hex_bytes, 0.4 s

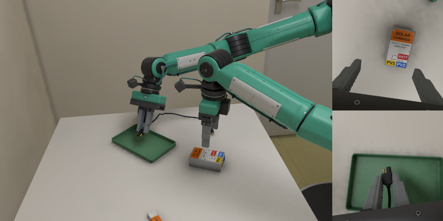R -116 590 928, -24 86 -45, -87 1 49, 17. L 92 524 780, -6 100 1, 36 1 93, 88. Camera 1459, -3 49 87, 100 6 0

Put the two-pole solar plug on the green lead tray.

7D7807855800800800FFF733790770800800800339
